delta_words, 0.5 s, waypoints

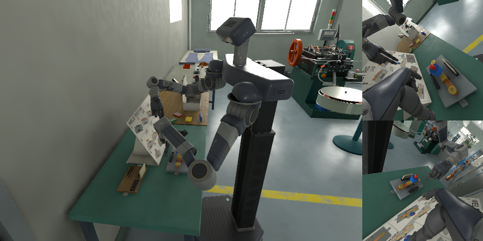R -146 611 1167, 0 100 -1, 28 -1 -96, 96, tips 15 -12 123, 24 106 124, 6 106 125, -10 40 66, -21 39 60. L -84 662 913, -11 99 2, -14 1 -99, 62, tips 15 6 124, 15 -99 125, 6 -43 74, -10 -40 66, -21 -39 59. Base. Camera 805, -1 47 88, 100 2 0

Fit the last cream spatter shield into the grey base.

R left 1 down 1t500500500i500500500m500500500r500500500l499500500 L left 100 down 30 near 60 tipaway 0 close 1t500500500i500501500m500500500r500500500l501500499 B500500500
